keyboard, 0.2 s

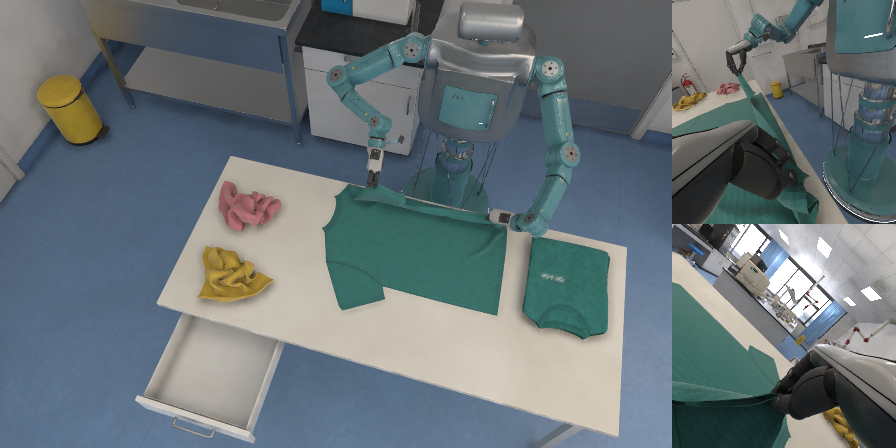R 89 1693 1199, -8 94 -33, -22 -34 -91, 0, tips 14 40 125, 21 48 125, 3 47 125. L 546 1784 1103, 14 89 44, 95 0 -30, 0, tips 17 -42 122, 23 -57 126, 4 -53 124. Base. Camera 2678, -3 85 52, 100 3 0

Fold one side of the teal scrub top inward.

R> a7 f10 s20 i5 e1 l1 L> a2 f3 s7
